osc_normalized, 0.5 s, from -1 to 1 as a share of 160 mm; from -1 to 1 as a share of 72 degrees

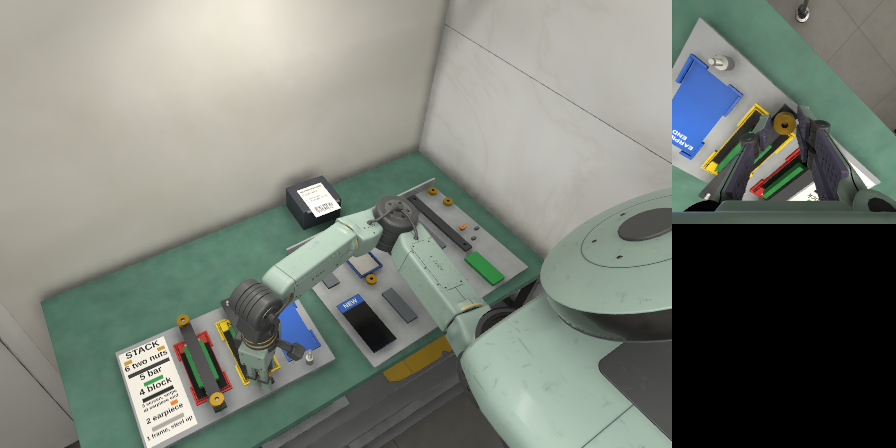R 512 322 68, 0 0 -100, -65 76 0, 33. Base. Camera 62 479 1021, 56 -39 -73, -53 -84 4

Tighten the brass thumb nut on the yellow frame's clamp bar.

[0.004, 0.000, -0.001, -0.003, -0.004, 0.437, 0.60, 0.000, 0.000, 0.000]
